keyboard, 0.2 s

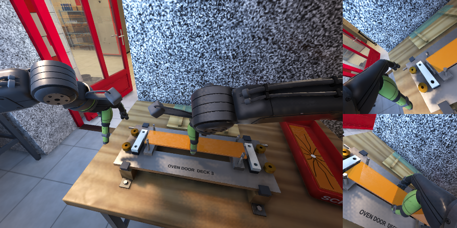R 69 323 294, -1 100 1, 18 0 98, 51, tips 15 13 124, 23 79 126, 6 79 125, -10 43 56, -22 42 51. L -180 304 339, 0 100 -1, -19 -1 -98, 96, tips 15 13 123, 24 -105 124, 6 -107 125, -10 -40 66, -22 -39 59. Base. Camera 429, 0 59 80, 100 0 0

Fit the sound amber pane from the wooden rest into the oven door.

R> a1 f13 s1 x15
